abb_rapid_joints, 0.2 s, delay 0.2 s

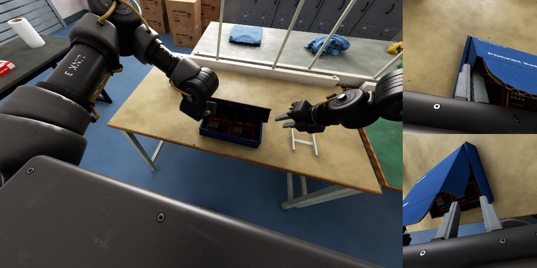R joints 104 44 -111 121 -46 -12 -5, 539 -175 189, 38 41 -83, -13 -87 -48, 33. L joints 102 13 -120 119 -74 -46 22, 568 134 147, 70 1 -71, 4 -100 3, 2. Torso joints 718. Base. Head 17 56. Camera 118 20 622, 54 16 -83, 29 -96 0
T_ROB_R: MoveAbsJ [104.2,44.5,-110.7,120.7,-45.5,-12.2,-4.6], vmax, fine, tool0;
T_ROB_R: g_MoveTo 33.1;
T_ROB_L: MoveAbsJ [101.9,12.7,-119.9,119.1,-74.1,-45.6,21.8], vmax, fine, tool0;
T_ROB_L: g_MoveTo 2.2;
Set_torso [718.0];
Set_base [0.0,0.0,0.0];
Set_head [16.7,56.0];

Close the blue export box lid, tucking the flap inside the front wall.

T_ROB_R: MoveAbsJ [93.4,52.2,-104.9,105.4,-30.0,21.5,-3.8], vmax, fine, tool0;
T_ROB_R: g_MoveTo 38.1;
T_ROB_L: MoveAbsJ [101.5,12.8,-119.8,118.4,-73.5,-45.1,20.5], vmax, fine, tool0;
T_ROB_L: g_MoveTo 0.1;
Set_torso [719.8];
Set_base [0.1,0.0,0.0];
